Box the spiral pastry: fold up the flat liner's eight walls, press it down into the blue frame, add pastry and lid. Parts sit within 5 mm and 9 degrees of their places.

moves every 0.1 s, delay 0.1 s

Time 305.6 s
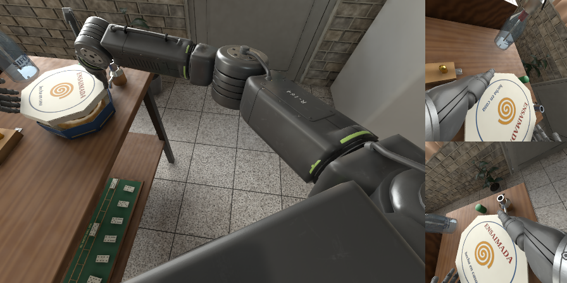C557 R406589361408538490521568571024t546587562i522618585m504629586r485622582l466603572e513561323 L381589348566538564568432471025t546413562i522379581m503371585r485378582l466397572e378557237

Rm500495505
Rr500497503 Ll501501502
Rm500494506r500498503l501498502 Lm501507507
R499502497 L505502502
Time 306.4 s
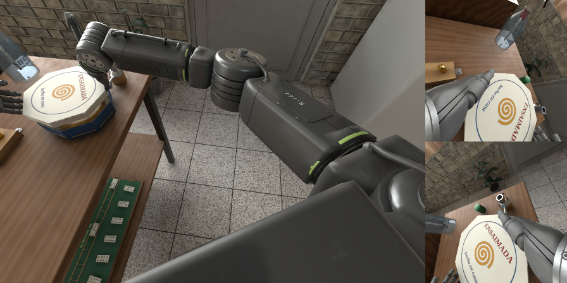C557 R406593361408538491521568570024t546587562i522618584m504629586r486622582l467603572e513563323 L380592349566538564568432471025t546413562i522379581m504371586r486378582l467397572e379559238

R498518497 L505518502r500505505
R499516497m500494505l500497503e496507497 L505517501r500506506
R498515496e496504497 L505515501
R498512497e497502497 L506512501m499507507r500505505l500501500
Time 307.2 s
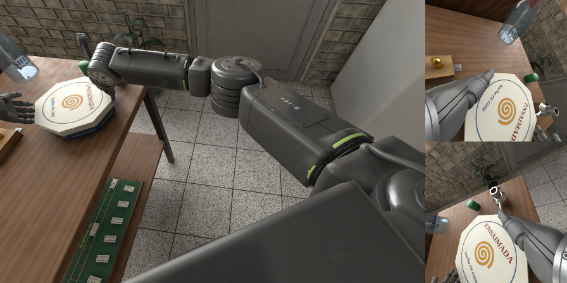C557 R406602361408538491522568570023t546587562i522617586m504629585r485622582l466603571e512565322 L380602349566539564568432471025t546413562i522379581m504371586r485378582l467397571e380562239

hold
hold
R502499498i500500499r500496505 L502499500m499507507
R507498500i500500499 L497498498
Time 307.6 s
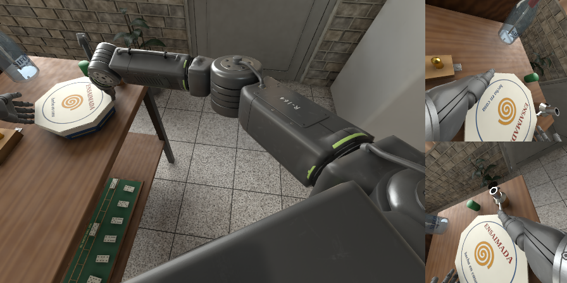C557 R406602361408539491522568570024t546587562i522620583m504629586r485622582l467603571e512565322 L380602349566539564568433471025t546413562i522379581m504371585r485378582l467397571e379562239

R513496502i500500499m499494506 L492496494
R517491502i501500500m499495506r500497503 L490491490501501498500r499503503
R520478496i501503496r500499501l500501499 L492478483l500500499
R522463489m500503497r500503497l500501498 L496463476m500497498r500497497l500499499
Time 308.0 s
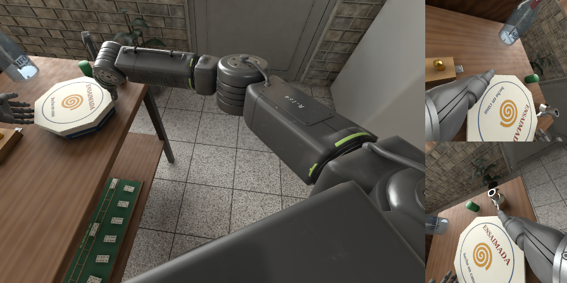C557 R410600362408537490520568570021t546587562i522617586m503623591r485618586l467602573e518565325 L378601347568537564566432470022t546413562i522379581m503377592r485383586l467398572e379562236

R522451482m501504495r500504496e527479514 L501450472m501494495r500496496
R522446479m501505495l500501499e524473513 L504446470m501495495
R519451480m500503497r500501498 L505451474m500497497e494480476
R516460484 L504460479m500498497
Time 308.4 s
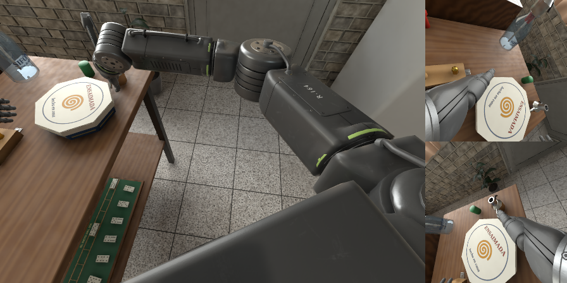C557 R417585357407537491520569570024t546587562i522618585m504629586r485622582l467603571e527557330 L377585338567537564566431470024t546413562i522379581m504372587r485379583l467396571e376555226

R510475490 L503474487
Rm500499500 Lm500500499
Lm500501501
Rm500499500
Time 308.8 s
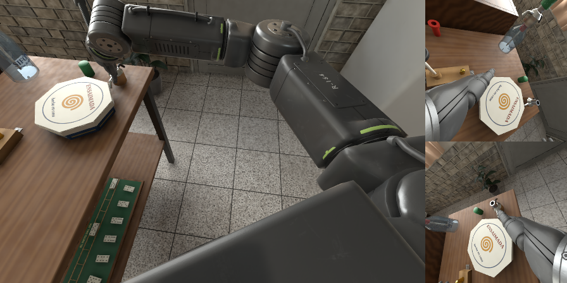C557 R420577354407537490520569570023t546587562i522618584m503626589r485622581l467603571e530554331 L378577334568537564566431469025t546413562i522379581m504371585r485379582l467396571e375553224

Rm500504495r500500501
hold
hold
Rr500500499
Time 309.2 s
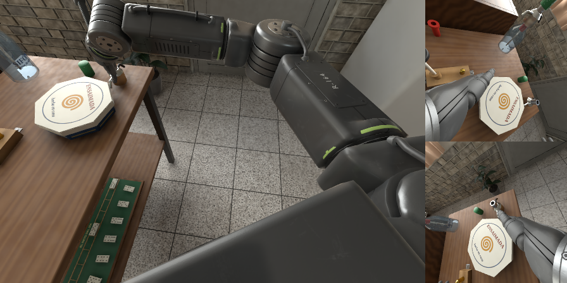C557 R420577354408537490520569570022t546587562i522618584m503626590r485622581l467603571e530554331 L378577334568536564566431469025t546413562i522379581m504371586r485379582l467396571e375553223

Rr500501498
Ri500502497m500499500
Ri499500500m500503497r500501499
Rr500502498
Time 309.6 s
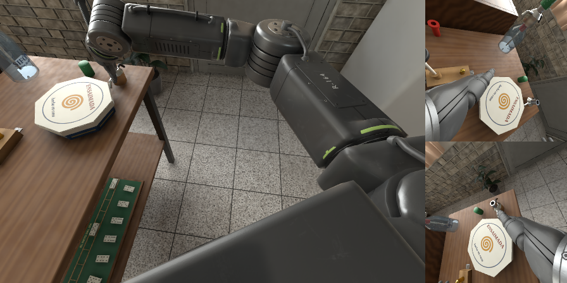C557 R420577354408537490520569570022t546587562i522618584m503625591r485621583l467603571e530554331 L378577334568536564566431469025t546413562i522379581m504372586r485379582l467396571e375553223

Rr500501498
Ri501500499m500500499r500502498
Rm500500499
Rm500500499r500501498
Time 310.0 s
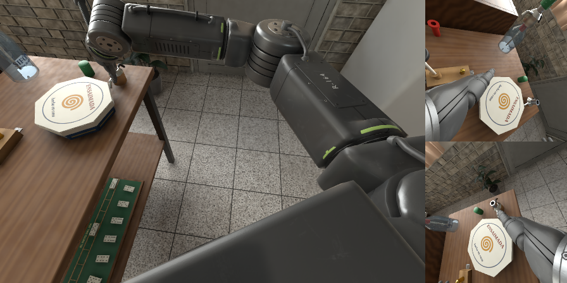C557 R420577354408537490520569570022t546587562i522616586m503627589r485621583l467603571e530554331 L378577334568536564566431469025t546413562i522379581m504372586r485379582l467396571e375553223

Ri500502498m500503496r500501498
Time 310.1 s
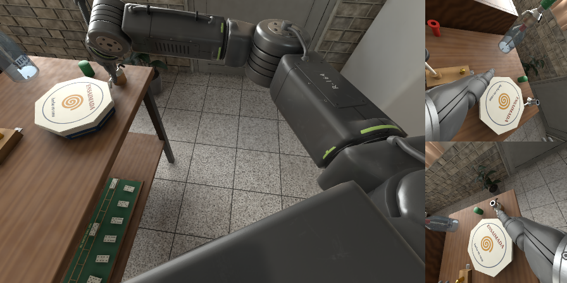C557 R420577354408537490520569570021t546587562i522616587m503626589r485622582l467603571e530554331 L378577334568536564566431469025t546413562i522379581m504372586r485379582l467396571e375553223

Ri500505494
Rr500502498
Rm500499500
Rm500502497
Rm500503496r500501498
hold
hold
Rr500501499
hold
hold
Rr499502498
hold
hold
hold
hold
hold
hold
hold
Ri500500499
hold
Ri500500499m500499500
Ri501503496m500503496
hold
hold
Ri500503496
hold
Rm500499500
hold
Rm500503496
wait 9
Rm500499500
Rm500503496
hold
hold
hold
Rm500499500
Rm500502497
hold
hold
Ri500500499
hold
Ri500500499
Ri500504496
hold
hold
Ri500500499
Ri500500499
Ri500500499
Ri501500500
Ri501503496
hold
hold
hold
hold
hold
hold
Rm500499500
Rm500503496
hold
hold
hold
hold
Rm500499500
hold
Ri500502497m500503496
Ri499500500
hold
hold
Ri501500499
hold
hold
Ri500502498
Ri500505494
Rm500499500
Rm500503496
hold
hold
hold
hold
Rm500499500
hold
Rm500503496
hold
hold
hold
hold
hold
hold
hold
hold
Ri500500499m500499500
Rm500503496
Ri500500499
Ri501503496
hold
hold
Ri500503496m500499500
hold
Rm500503496
hold
hold
hold
hold
hold
hold
hold
hold
Rm500499500
Rm500503496
hold
hold
hold
hold
Rm500499500
hold
Rm500503496
hold
hold
hold
Ri500500499
hold
Ri500500499
Ri500504496
hold
hold
Ri500500499m500499500
Ri500500499m500503496
Ri500500499
Ri501500500
Ri501503496
done
